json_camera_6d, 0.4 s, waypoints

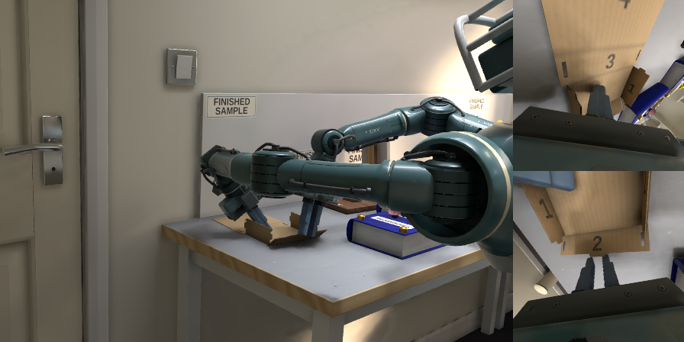R 116 136 1275, -23 97 -5, 76 21 62, 16. L 24 140 1358, 57 78 27, 74 -63 26, 0. Base. Camera 404, 5 -98 -19
{"right": {"position": [0.116, 0.136, 1.275], "rotation": [-0.609, -0.104, 0.787, 0.760, 0.211, 0.615], "gripper": 0.016}, "left": {"position": [0.024, 0.140, 1.358], "rotation": [-0.368, -0.050, 0.928, 0.736, -0.625, 0.258], "gripper": 0.000}, "base": [0.000, 0.000, 0.000]}

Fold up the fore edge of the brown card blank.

{"right": {"position": [0.104, 0.128, 1.289], "rotation": [-0.554, -0.314, 0.771, 0.793, 0.085, 0.604], "gripper": 0.016}, "left": {"position": [0.022, 0.161, 1.358], "rotation": [-0.372, -0.016, 0.928, 0.742, -0.605, 0.287], "gripper": 0.000}, "base": [0.000, 0.000, 0.000]}
